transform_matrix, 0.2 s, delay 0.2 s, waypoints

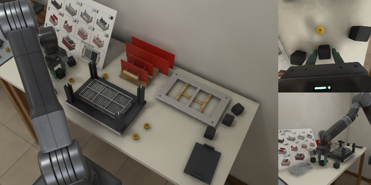R 446 454 24, 0 0 -100, -100 4 0, 51. Base. Camera -95 -343 984, 53 33 -78, 55 -84 2
matrix: -0.041 -0.999 0.001 0.446 -0.999 0.041 0.001 0.454 -0.001 -0.001 -1.000 0.024; gripper: 0.051
base: 0.000 0.000 0.000

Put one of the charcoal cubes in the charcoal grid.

matrix: -0.041 -0.999 0.002 0.446 -0.999 0.041 0.002 0.442 -0.002 -0.002 -1.000 0.051; gripper: 0.028
